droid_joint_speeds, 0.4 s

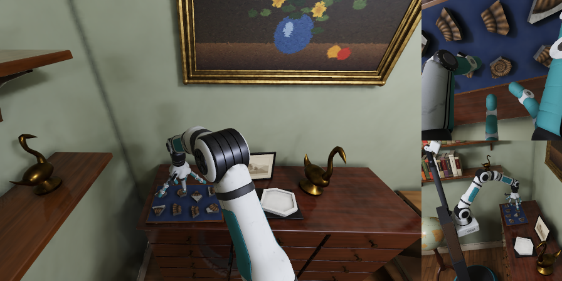R joints -11 37 88 0 56 7, 649 111 124, -1 0 -100, 100 7 -1, 56, tips 0 -37 147, 114 -37 128, 21 29 146, -21 29 146, -109 -36 133. Torso joints 898. Base. Camera 28 160 813, 78 -26 -56, -31 -95 0

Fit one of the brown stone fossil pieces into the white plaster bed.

[-0.22, 0.44, -0.58, -0.01, 0.15, 0.92, 0.64, 0.000, 0.000, 0.000, 0.000, 0.000, 0.000, 0.000, 0.000, 0.000, 0.000, 0.000, 0.000, -0.002, 0.000, -0.001, 0.000, 0.000, 0.000, 0.000]
